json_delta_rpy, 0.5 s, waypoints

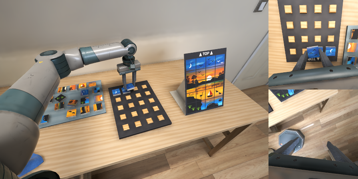R 386 -462 274, 0 0 -100, 0 -100 0, 128. L 695 228 67, -1 0 -100, -66 75 1, 50. Base. Head 17 44. Camera 133 23 612, 69 21 -70, 29 -96 0

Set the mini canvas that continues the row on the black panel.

{"right": {"position": {"x": -0.2, "y": 0.0, "z": 0.0}, "rotation": {"roll": 0.0, "pitch": -0.1, "yaw": 0.0}}, "left": {"position": {"x": 29.9, "y": -31.2, "z": -10.5}, "rotation": {"roll": 0.1, "pitch": -0.9, "yaw": -7.8}, "grip": 0.34}, "base": {"forward": -0.1, "left": 0.1, "turn_left": 0.0}}
